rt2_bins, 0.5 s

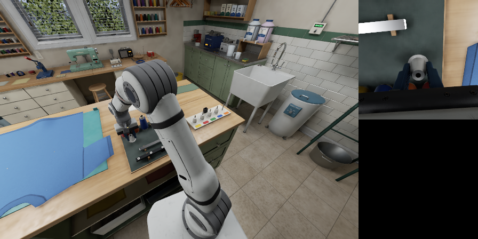R 524 237 965, 0 0 -100, -18 98 0, 30. Base. Camera 2 122 1531, 69 -25 -68, -34 -94 0

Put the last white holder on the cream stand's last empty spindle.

0 139 40 160 128 128 128 193 128 128 128
